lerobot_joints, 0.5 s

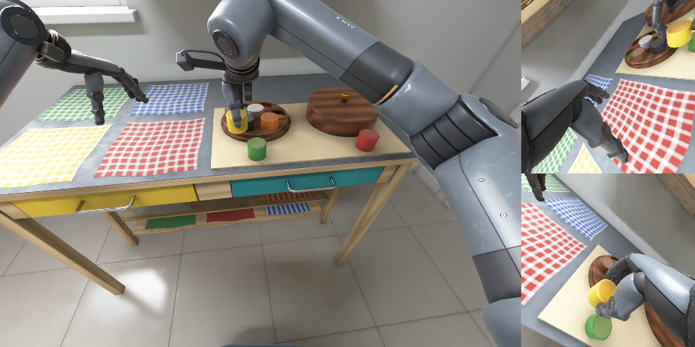R joints 87 34 -50 82 -122 92 -129, 593 58 891, 0 -1 -100, 99 12 -1, 42, tips 17 17 124, 26 76 125, 6 76 124, -14 42 56. L joints 43 69 -9 103 80 -88 8, 601 331 906, 0 0 -100, -91 42 0, 96, tips 17 13 122, 29 -106 123, 6 -107 125, -18 -107 121. Torso joints 395. Base. Head 0 45. Camera 132 0 1152, 71 0 -71, 0 -100 0
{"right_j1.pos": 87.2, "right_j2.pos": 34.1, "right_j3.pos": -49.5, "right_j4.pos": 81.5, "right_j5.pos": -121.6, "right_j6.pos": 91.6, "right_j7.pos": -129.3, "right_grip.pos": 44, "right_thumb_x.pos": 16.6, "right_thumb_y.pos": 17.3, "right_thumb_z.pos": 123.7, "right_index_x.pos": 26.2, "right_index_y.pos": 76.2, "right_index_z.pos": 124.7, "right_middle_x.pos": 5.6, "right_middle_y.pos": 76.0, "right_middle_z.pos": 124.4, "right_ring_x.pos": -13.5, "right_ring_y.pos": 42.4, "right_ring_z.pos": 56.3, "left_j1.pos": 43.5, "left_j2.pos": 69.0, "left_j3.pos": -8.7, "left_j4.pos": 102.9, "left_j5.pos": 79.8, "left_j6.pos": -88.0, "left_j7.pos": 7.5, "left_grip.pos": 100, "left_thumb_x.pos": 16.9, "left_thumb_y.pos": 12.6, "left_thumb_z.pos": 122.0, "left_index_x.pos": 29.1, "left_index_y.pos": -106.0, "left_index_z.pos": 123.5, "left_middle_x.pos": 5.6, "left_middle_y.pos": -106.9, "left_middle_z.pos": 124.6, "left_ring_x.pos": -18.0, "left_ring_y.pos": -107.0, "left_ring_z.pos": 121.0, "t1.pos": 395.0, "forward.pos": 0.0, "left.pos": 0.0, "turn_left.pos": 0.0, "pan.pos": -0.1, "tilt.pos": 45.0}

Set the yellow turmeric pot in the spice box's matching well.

{"right_j1.pos": 86.1, "right_j2.pos": 37.2, "right_j3.pos": -48.9, "right_j4.pos": 70.9, "right_j5.pos": -120.2, "right_j6.pos": 85.0, "right_j7.pos": -141.3, "right_grip.pos": 29, "right_thumb_x.pos": 17.9, "right_thumb_y.pos": 33.1, "right_thumb_z.pos": 121.3, "right_index_x.pos": 25.3, "right_index_y.pos": 67.7, "right_index_z.pos": 123.5, "right_middle_x.pos": 5.6, "right_middle_y.pos": 68.8, "right_middle_z.pos": 122.6, "right_ring_x.pos": -13.3, "right_ring_y.pos": 42.1, "right_ring_z.pos": 57.0, "left_j1.pos": 43.4, "left_j2.pos": 69.0, "left_j3.pos": -8.6, "left_j4.pos": 103.0, "left_j5.pos": 79.8, "left_j6.pos": -87.9, "left_j7.pos": 7.5, "left_grip.pos": 100, "left_thumb_x.pos": 16.8, "left_thumb_y.pos": 12.6, "left_thumb_z.pos": 122.0, "left_index_x.pos": 29.1, "left_index_y.pos": -106.0, "left_index_z.pos": 123.5, "left_middle_x.pos": 5.6, "left_middle_y.pos": -106.9, "left_middle_z.pos": 124.6, "left_ring_x.pos": -18.0, "left_ring_y.pos": -107.0, "left_ring_z.pos": 121.0, "t1.pos": 395.2, "forward.pos": 0.0, "left.pos": 0.0, "turn_left.pos": 0.0, "pan.pos": 0.0, "tilt.pos": 45.0}
